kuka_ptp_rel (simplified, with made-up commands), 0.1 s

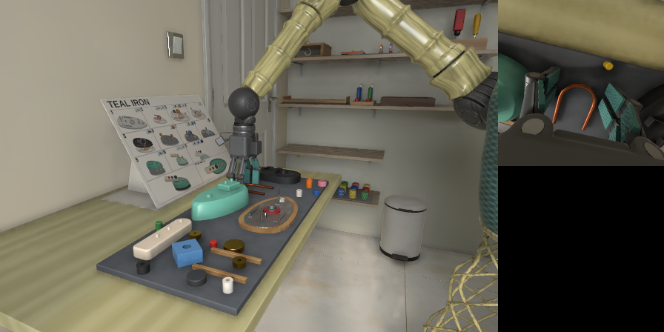R joints 138 22 12 104 -38 -42 60, 744 -287 25, 0 0 -100, -58 -82 0, 77. Torso joints 510. Camera 830 581 306, -11 -96 -25, -99 12 0

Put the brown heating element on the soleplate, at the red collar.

PTP_REL {A1 0.14, A2 -0.03, A3 0.07, A4 -0.02, A5 0.11, A6 -0.18, A7 -0.02}
GRIP(67.2)
